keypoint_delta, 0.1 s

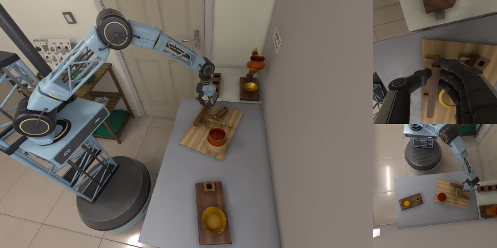R 65 781 823, 3 100 1, 90 -2 -43, 16, tips 0 -19 175, 30 18 178, 0 21 178, -30 19 178. Base. Camera 846, -7 76 64, 100 9 0

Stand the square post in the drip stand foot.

R493468470524498511495499520t500522490i500488496m500487495r500488496
